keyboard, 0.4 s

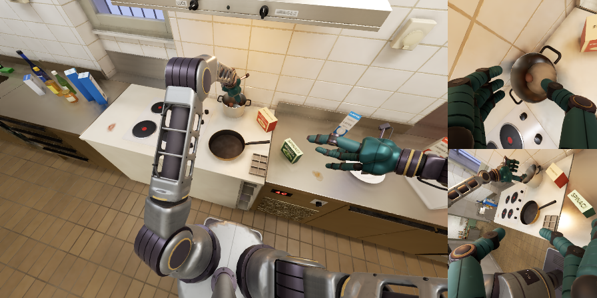R 396 552 389, -63 49 60, 65 75 7, 89, tips 0 -60 232, 37 164 207, 0 57 234, -37 164 206. L 75 748 1015, 17 76 63, 43 52 -74, 98, tips 0 64 232, 37 -62 235, 0 -62 235, -37 -62 235. Camera 1880, 0 83 56, 100 0 0

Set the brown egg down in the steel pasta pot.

L> a12 r22 s44 i4 q4 l4 z2
